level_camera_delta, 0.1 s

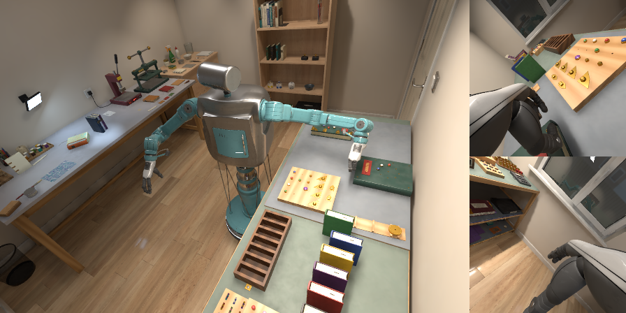R -577 886 921, 0 100 0, -37 0 -93, 96, tips 15 -12 123, 21 106 124, 4 106 125. L 460 926 915, 0 100 -3, 47 3 88, 15, tips 17 -25 106, 17 -69 108, 7 -43 74. Base. Camera 1014, -10 63 77, 99 15 0

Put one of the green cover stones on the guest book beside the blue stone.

R500500500 L437501497500520501500t500500500i500500500m500500500 B500500500
